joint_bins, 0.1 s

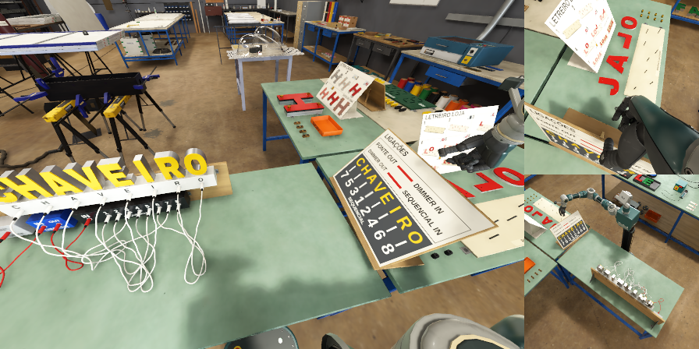R joints 75 98 -63 81 85 -84 91, 413 -628 320, 41 44 -80, -8 -86 -51, 21, tips 17 22 106, 17 73 108, 7 44 75, -10 40 66, -21 40 59. Torso joints 765. Base. Head -11 46. Camera 131 -23 667, 68 -14 -72, -20 -98 0

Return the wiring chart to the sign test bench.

128 128 128 128 128 128 128 56 128 128 128 128 128 128 128 128 128 128 128 128 128 128 128 128 128 128 128 128 128
